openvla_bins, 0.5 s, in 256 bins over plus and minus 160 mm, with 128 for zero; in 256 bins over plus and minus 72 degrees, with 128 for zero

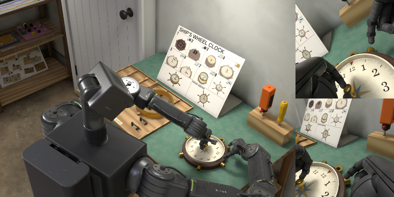R 326 211 1642, -60 40 70, 43 -57 70, 40, tips 13 3 105, 13 75 105, 5 37 63, -8 34 56, -18 33 50. L 237 197 1683, 1 78 63, -48 55 -68, 4, tips 15 -27 91, 15 -50 92, 5 -37 57, -8 -35 50, -18 -34 45. Base. Camera 2054, -1 -78 -63

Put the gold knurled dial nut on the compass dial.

121 140 141 128 128 128 126 128 128 128 128 128 128 128 128 128 128 128 128 128 128 128 128 128 128 128 128 128 1 128 128 128 128 128 128 128 128 128 128 128 128 128 128 128 128 128 128
